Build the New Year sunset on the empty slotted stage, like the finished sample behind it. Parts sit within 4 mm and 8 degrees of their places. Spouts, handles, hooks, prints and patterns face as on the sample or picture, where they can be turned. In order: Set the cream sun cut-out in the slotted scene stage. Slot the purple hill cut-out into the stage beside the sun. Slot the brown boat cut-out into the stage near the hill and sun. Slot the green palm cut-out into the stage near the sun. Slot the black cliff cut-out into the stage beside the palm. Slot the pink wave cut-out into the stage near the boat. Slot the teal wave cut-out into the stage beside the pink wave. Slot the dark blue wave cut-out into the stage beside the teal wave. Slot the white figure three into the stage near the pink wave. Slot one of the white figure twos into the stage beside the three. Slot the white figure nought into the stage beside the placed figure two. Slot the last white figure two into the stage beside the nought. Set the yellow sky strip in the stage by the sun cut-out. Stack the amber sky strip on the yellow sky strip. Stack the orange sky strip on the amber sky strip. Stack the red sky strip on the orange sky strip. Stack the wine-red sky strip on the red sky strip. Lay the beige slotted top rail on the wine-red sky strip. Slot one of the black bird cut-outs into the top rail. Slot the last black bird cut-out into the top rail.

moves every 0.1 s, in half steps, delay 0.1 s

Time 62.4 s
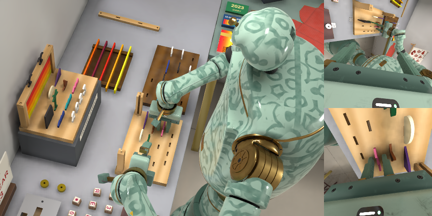C553 R536905534500600500402500522022e597843573 L516834453519564574515423562110e548806354

R500494500
R500488500
R502482501
R502468501500504500500
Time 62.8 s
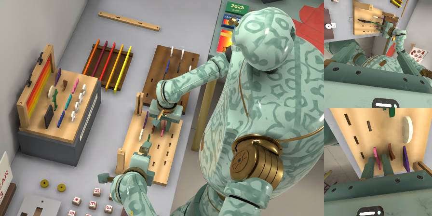C553 R536903534500600500402500522022e597843573 L516834453519564574515423562110e548806354

R499452504500508500500
R494446511500526500500
R492448523500552500500e503502497
R491458531500572500500e507504492
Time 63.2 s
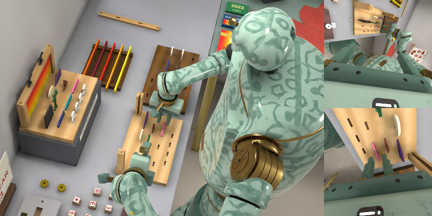C553 R536893535499600500407499536022e596843574 L516834453519564574515423562110e548806354

R492472535500586500500e508504490
R491486537500592500500e509506488
R493494538501594498500e511508487
R494498540501596498500e510508484
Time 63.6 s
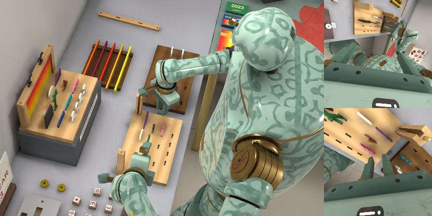C553 R534887543499600500448499585022e599844573 L516834453519564574515423562110e548806354

R494500540500596500500e513508481
R497504539500594500500e514508479
R497506537500594500500e511510476
R498508540500594500500e510510474
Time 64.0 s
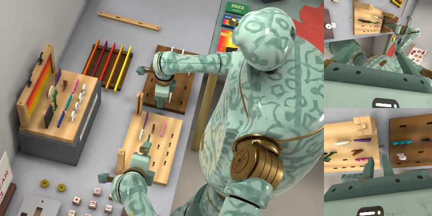C553 R532888552500600500518500598022e601845569 L516834453519564574515423562110e548806354

R498508540500594500500
R499510538502594501500
R501514539502594501500
R501518539500594500500
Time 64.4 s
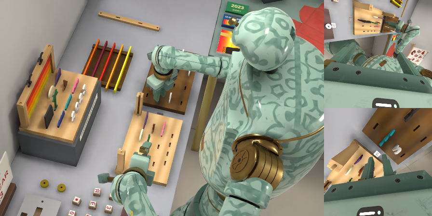C553 R532890560500600501578500562022e603847563 L516834453519564574515423562110e548806354

R501520539500592500500
R502522537500586500500
R501528532500578500500
R502532524502556501500
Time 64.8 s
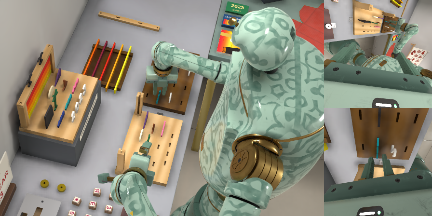C553 R532895569500600500600500499022e603850555 L516834453519564574515423562110e548806354

R502532513502530501500
R502532505502512501500
R501530503
R500520500
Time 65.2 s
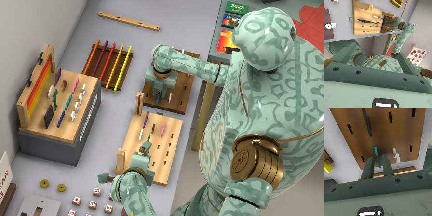C553 R532902571500600501597501477022e602850553 L516834453519564574515423562110e548806354

R500508500
hold
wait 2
R500500500500500500478
hold
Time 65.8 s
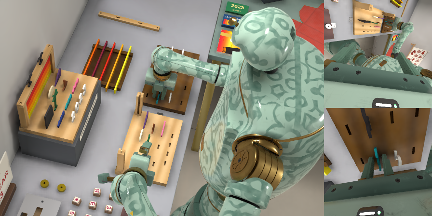C553 R532904572499600501598501478022e603850553 L516834453519564574515423562110e548806354

hold
hold
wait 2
R501486498
R501474498500498500500
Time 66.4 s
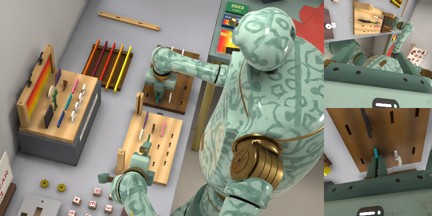C553 R532904572499600501598501478004e602850553 L516834453519564574515423562110e548806354

R502470494500490500500
R505468487498478499500
R510468472499456497500
R515470459501434498500
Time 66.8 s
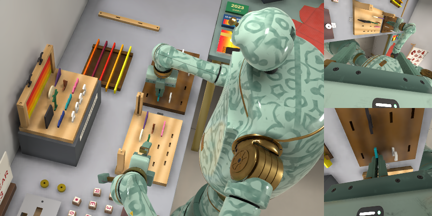C553 R532898570499600501599501486004e603850553 L516834453519564574515423562110e548806354

R516474450500420500500
R515480446500414500500e520490533
R513484447500412500500
R511486446498412499500
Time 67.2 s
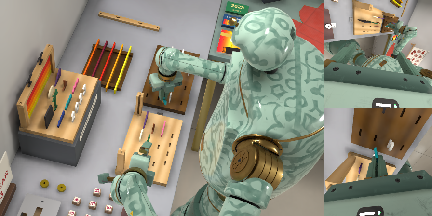C553 R536892560499600502591500542004e607849557 L516834453519564574515423562110e548806354

R508488443498412499500
R507490445498412499500
R505492444498410499500
R503496446500412500500
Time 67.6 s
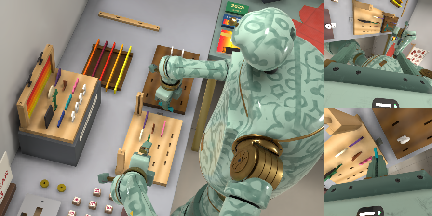C553 R538890547499600501544500590004e607847564 L516834453519564574515423562110e548806354

R501496445500412500500
R499498444500412500500e472498507
R494502445498410499500e468500501
R493504444498410499500
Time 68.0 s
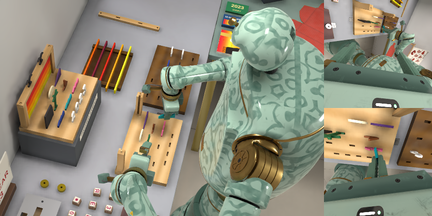C553 R538889535499600501478499598004e602846567 L516834453519564574515423563110e548806354

R490506445500412500500
R486510446500412500500
R482518449500418500500
R481526453498426499500
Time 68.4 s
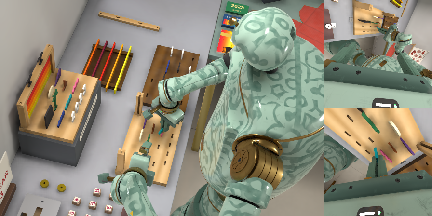C553 R536891523500600501422499562004e593846567 L516834453519564574515423563110e548806354

R482532466497444501500
R488532481499466502500
R495524492499486502500
R499516497
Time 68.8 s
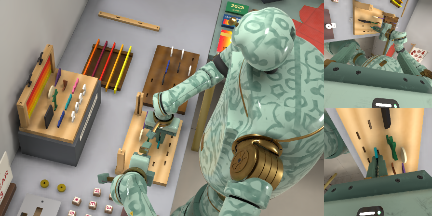C553 R533898516500600501403500524004e585846565 L516834453519564574515423562110e548806354

R500510500500500500500
R500506500
hold
hold
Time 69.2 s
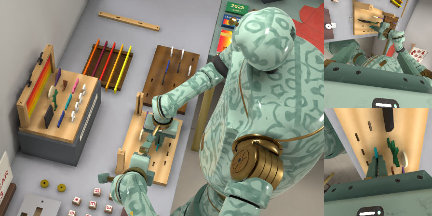C553 R532901515500600500403500522004e585846564 L516834453519564574515423562110e548806354

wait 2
R502500501
R502504501501500498500
R500506500
R500506500
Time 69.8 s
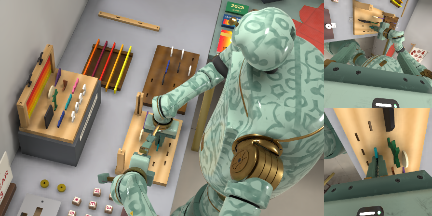C553 R533901516500600501403500522004e585846564 L516834453519564574515423562110e548806354

R500506500
R502510501
R500512500
R500510500
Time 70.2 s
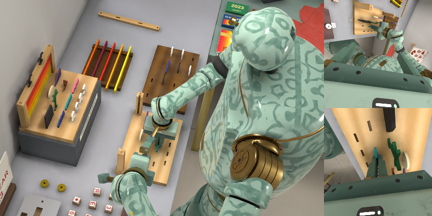C553 R532903516501600501403500522004e585846564 L516834453519564574515423562110e548806354

R500508500
hold
R500502500
R500502500
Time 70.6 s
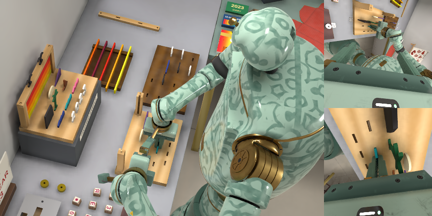C553 R532905516500600500403500522004e585846564 L516834453519564574515423562110e548806354

hold
hold
R500502500500500500518
hold
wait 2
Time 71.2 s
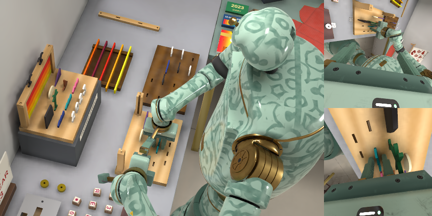C553 R532905516501600500403500522022e585846564 L516834453519564574515423562110e548806354

R502496501
R502494501
R500490500
R500482500
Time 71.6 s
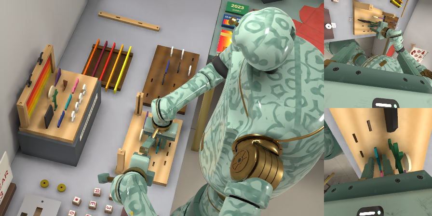C553 R533904516500600501403500522022e585846564 L516834453519564574515423562110e548806354

R501474503
R505466510e508500507
R512462532
R520462562
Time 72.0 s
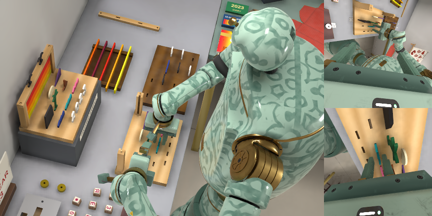C553 R533898517500600500403500522022e586846565 L516834453519564574515423562110e548806354

R524466587
R527474601
R525482607500500500500
R521488606e546444574
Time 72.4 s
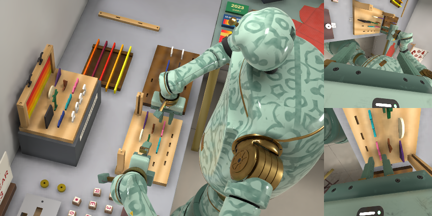C553 R538891537500600500403500522022e593839580 L516834453519564574515423562110e548806354

R519490607e544440567
R516494608e539434563
R513498611e533432555
R511500612e530432547
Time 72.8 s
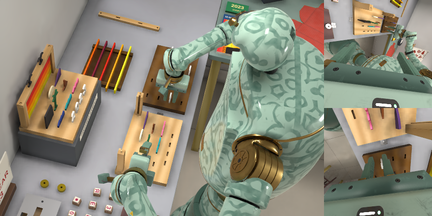C553 R542889560500600500402500522022e602826595 L516834453519564574515423562110e548806354

R507504611e522438540
R505506610e516446531
R503510610e511458523
R499516608e503472514
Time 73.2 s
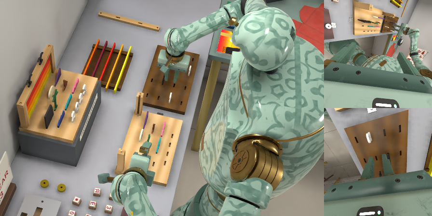C553 R543890585500600500402500522022e607812604 L516834453519564574515423562110e548806354

R495524602e499492504
R492530593e493510495
R493536568e489524490
R495538537e490530486
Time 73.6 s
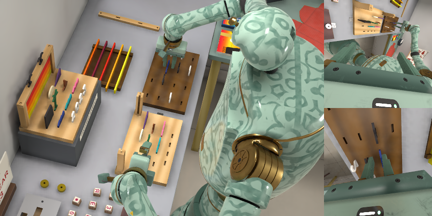C553 R541896606500600500402500522022e607810606 L516834453519564574515423562110e548806354

R500536513e493530485
R499532502
R501522498
hold
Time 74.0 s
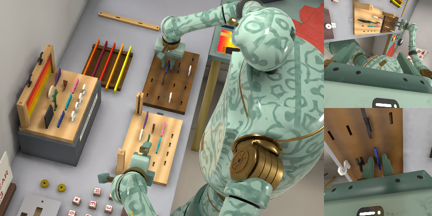C553 R541904609500600500402500522022e605816603 L516834453519564574515423562110e548806354

R501502498
hold
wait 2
R500498500500500500478
hold
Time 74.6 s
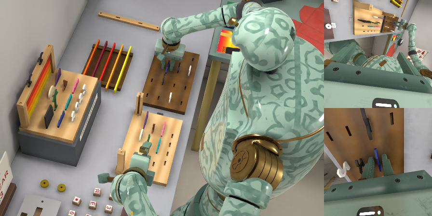C553 R541904609500600500402500522022e605817602 L516834453519564574515423562110e548806354

R500500500
hold
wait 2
R500488500
R501472498
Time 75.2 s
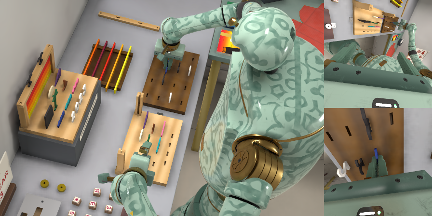C553 R541904609500600500402500522004e605816602 L516834453519564574515423562110e548806354

R502458490
R504448476
R507444445
R507446415
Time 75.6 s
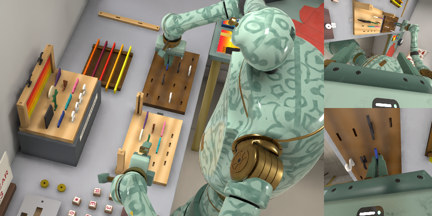C553 R541896606500600501402500522004e606810606 L516834453519564574515423562110e548806354

R507456398
R503466393e498514493
R500476389e492538482
R496484388e484552475
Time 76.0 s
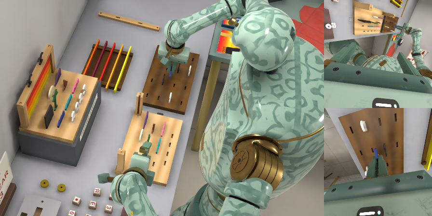C553 R542886586500600501402500522004e607807607 L516834453519564574515423562110e548806354

R494490387e475564468
R492492387e468570459
R488496387e461574448
R486500386
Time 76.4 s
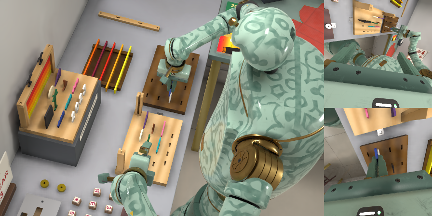C553 R542884561500600501402500522004e602820600 L516834453519564574515423563110e548806354

R486506386
R482510389
R479512388e453560417
R476514389e455554412
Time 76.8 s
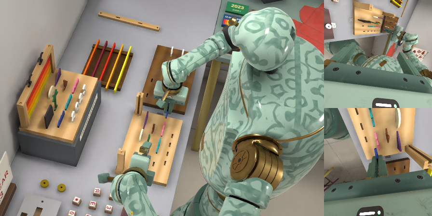C553 R539885537500600501403500522004e591835585 L516834453519564574515423563110e548806354

R475520393499500502500e458544410
R474526395e460536411
R473532399e463528414
R472536407
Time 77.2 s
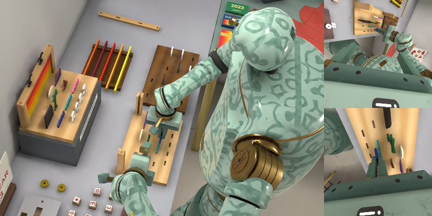C553 R533890513500600501403500522004e581845565 L516834453519564574515423563110e548806354

R478536432
R485534459
R493528483
R499520497
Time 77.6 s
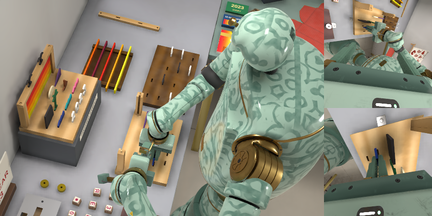C553 R528898497500600501403500522004e575848551 L516834453519564574515423562110e548806354

R500512500
R502506501
hold
hold
